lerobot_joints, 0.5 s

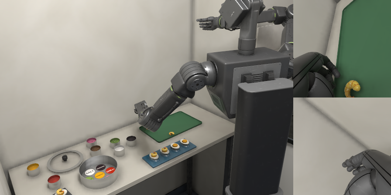R joints 129 37 -97 125 -136 62 10, 503 17 655, 51 86 -2, 83 -50 -25, 81, tips 13 -10 103, 18 89 104, 3 90 105, -11 90 102, -24 88 86. L joints 21 33 -22 67 56 -46 -41, 563 320 29, 7 10 -99, -82 57 0, 25, tips 13 -13 90, 13 -65 92, 5 -37 62, -9 -34 55, -18 -33 50. Torso joints 900. Base. Camera -883 573 871, 90 -16 -40, -20 -98 -6
{"right_j1.pos": 129.4, "right_j2.pos": 37.2, "right_j3.pos": -97.4, "right_j4.pos": 125.0, "right_j5.pos": -135.9, "right_j6.pos": 61.6, "right_j7.pos": 9.9, "right_grip.pos": 100, "right_thumb_x.pos": 12.5, "right_thumb_y.pos": -10.3, "right_thumb_z.pos": 103.3, "right_index_x.pos": 17.8, "right_index_y.pos": 89.0, "right_index_z.pos": 104.3, "right_middle_x.pos": 3.3, "right_middle_y.pos": 89.6, "right_middle_z.pos": 105.3, "right_ring_x.pos": -10.6, "right_ring_y.pos": 89.9, "right_ring_z.pos": 102.2, "right_little_x.pos": -23.7, "right_little_y.pos": 87.8, "right_little_z.pos": 85.8, "left_j1.pos": 21.3, "left_j2.pos": 33.4, "left_j3.pos": -21.6, "left_j4.pos": 67.4, "left_j5.pos": 56.1, "left_j6.pos": -46.2, "left_j7.pos": -41.1, "left_grip.pos": 31, "left_thumb_x.pos": 13.5, "left_thumb_y.pos": -13.1, "left_thumb_z.pos": 90.1, "left_index_x.pos": 13.2, "left_index_y.pos": -65.4, "left_index_z.pos": 91.6, "left_middle_x.pos": 5.1, "left_middle_y.pos": -36.6, "left_middle_z.pos": 62.3, "left_ring_x.pos": -8.6, "left_ring_y.pos": -33.9, "left_ring_z.pos": 55.1, "left_little_x.pos": -18.3, "left_little_y.pos": -32.6, "left_little_z.pos": 50.2, "t1.pos": 900.3, "forward.pos": 0.0, "left.pos": 0.0, "turn_left.pos": 0.0}

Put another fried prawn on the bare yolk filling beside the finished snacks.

{"right_j1.pos": 129.4, "right_j2.pos": 37.2, "right_j3.pos": -97.4, "right_j4.pos": 125.0, "right_j5.pos": -135.9, "right_j6.pos": 61.6, "right_j7.pos": 9.9, "right_grip.pos": 100, "right_thumb_x.pos": 12.5, "right_thumb_y.pos": -10.3, "right_thumb_z.pos": 103.3, "right_index_x.pos": 17.8, "right_index_y.pos": 89.0, "right_index_z.pos": 104.3, "right_middle_x.pos": 3.3, "right_middle_y.pos": 89.6, "right_middle_z.pos": 105.3, "right_ring_x.pos": -10.6, "right_ring_y.pos": 89.9, "right_ring_z.pos": 102.2, "right_little_x.pos": -23.7, "right_little_y.pos": 87.8, "right_little_z.pos": 85.8, "left_j1.pos": 17.0, "left_j2.pos": 29.0, "left_j3.pos": -15.2, "left_j4.pos": 72.8, "left_j5.pos": 35.3, "left_j6.pos": -47.2, "left_j7.pos": -6.6, "left_grip.pos": 32, "left_thumb_x.pos": 13.4, "left_thumb_y.pos": -13.0, "left_thumb_z.pos": 90.1, "left_index_x.pos": 13.0, "left_index_y.pos": -65.4, "left_index_z.pos": 91.6, "left_middle_x.pos": 5.2, "left_middle_y.pos": -36.6, "left_middle_z.pos": 61.8, "left_ring_x.pos": -8.7, "left_ring_y.pos": -33.9, "left_ring_z.pos": 55.1, "left_little_x.pos": -18.1, "left_little_y.pos": -32.5, "left_little_z.pos": 50.2, "t1.pos": 900.3, "forward.pos": 0.1, "left.pos": -0.1, "turn_left.pos": 0.0}
